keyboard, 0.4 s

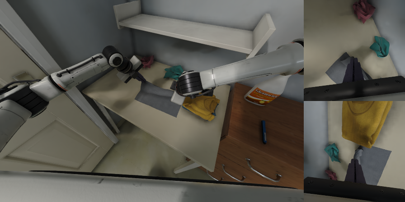R 135 405 386, 8 78 62, -39 60 -70, 2. L -55 409 493, 37 81 45, 72 -56 42, 2. Base. Head 3 52. Camera 1310, 0 78 62, 100 0 0

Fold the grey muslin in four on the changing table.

R> d26 r8 w48 k1 q1 j1 L> d24 r7 w45 i2 l1 z4
